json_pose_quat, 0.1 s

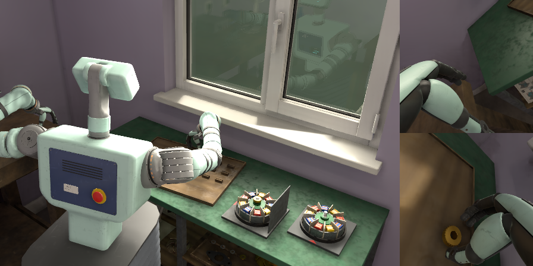R 674 -74 802, 0 0 -100, 52 85 0, 44, tips 12 11 104, 20 67 105, 5 68 105. L 357 458 969, 0 0 -100, -100 0 0, 81, tips 13 10 103, 18 -89 104, 3 -90 105. Base. Camera -833 -640 1782, 82 29 -49, 34 -94 1
{"right": {"position": [0.674, -0.074, 0.802], "rotation": [0.000, 0.270, 0.963, 0.000], "gripper": 0.044, "thumb": [0.012, 0.011, 0.104], "index": [0.020, 0.067, 0.105], "middle": [0.005, 0.068, 0.105]}, "left": {"position": [0.357, 0.458, 0.969], "rotation": [0.001, 0.707, -0.707, -0.001], "gripper": 0.081, "thumb": [0.013, 0.010, 0.103], "index": [0.018, -0.089, 0.104], "middle": [0.003, -0.090, 0.105]}, "base": [0.000, 0.000, 0.000]}

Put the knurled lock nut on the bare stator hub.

{"right": {"position": [0.674, -0.073, 0.788], "rotation": [0.001, 0.270, 0.963, 0.000], "gripper": 0.038, "thumb": [0.013, 0.015, 0.104], "index": [0.020, 0.065, 0.105], "middle": [0.005, 0.065, 0.105]}}
